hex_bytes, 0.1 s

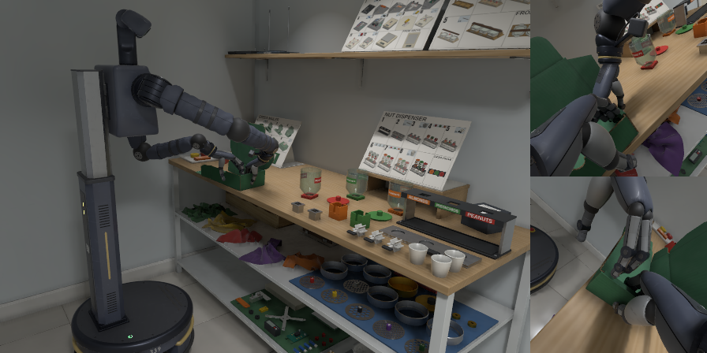R -49 543 1880, 0 100 0, -69 0 73, 5, tips 16 53 121, 21 73 125, 4 73 125, -12 73 122, -28 81 109. L -143 497 1851, 29 96 -6, -91 25 -32, 76, tips 15 -1 125, 20 -93 126, 4 -92 125, -12 -92 122, -27 -94 108. Base. Camera 1354, 1 26 97, 100 -2 0

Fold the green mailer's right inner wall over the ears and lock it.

8048297FB800800800FFF80080080080080080080080080080080080080080080081C7EC798800800800409800800800800800800800800800800800800800800800800800800
